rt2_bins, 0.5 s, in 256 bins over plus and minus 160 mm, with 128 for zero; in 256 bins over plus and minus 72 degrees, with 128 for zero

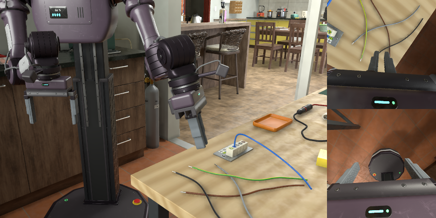R 443 37 920, 0 0 -100, 0 -100 0, 110. L 598 440 931, 16 28 -94, 96 -29 8, 13. Camera 1215 381 1222, -94 -4 -33, -4 100 0

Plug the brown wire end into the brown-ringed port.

0 128 128 128 128 128 128 0 159 115 76 99 144 136 225
